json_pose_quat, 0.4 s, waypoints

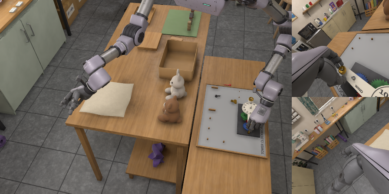R 774 -275 354, 87 -8 -49, -31 -86 -40, 96, tips 15 -12 123, 26 105 124, 5 106 125, -16 106 122, -40 102 103. L 226 437 90, 2 -1 -100, -99 10 -2, 31, tips 12 -23 125, 22 -69 125, 5 -69 126, -11 -40 66, -27 -38 60. Base. Camera 1211 526 1305, -53 -41 -74, -56 83 -6
{"right": {"position": [0.774, -0.275, 0.354], "rotation": [0.097, -0.828, 0.245, -0.495], "gripper": 0.096, "thumb": [0.015, -0.012, 0.123], "index": [0.026, 0.105, 0.124], "middle": [0.005, 0.106, 0.125], "ring": [-0.016, 0.106, 0.122], "little": [-0.040, 0.102, 0.103]}, "left": {"position": [0.226, 0.437, 0.090], "rotation": [0.005, -0.670, 0.742, -0.011], "gripper": 0.031, "thumb": [0.012, -0.023, 0.125], "index": [0.022, -0.069, 0.125], "middle": [0.005, -0.069, 0.126], "ring": [-0.011, -0.040, 0.066], "little": [-0.027, -0.038, 0.060]}, "base": [0.000, 0.000, 0.000]}

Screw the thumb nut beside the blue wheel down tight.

{"right": {"position": [0.774, -0.276, 0.354]}, "left": {"position": [0.228, 0.435, 0.090], "rotation": [0.014, -0.750, 0.661, -0.014], "gripper": 0.030, "thumb": [0.016, -0.025, 0.124], "little": [-0.027, -0.038, 0.059]}}
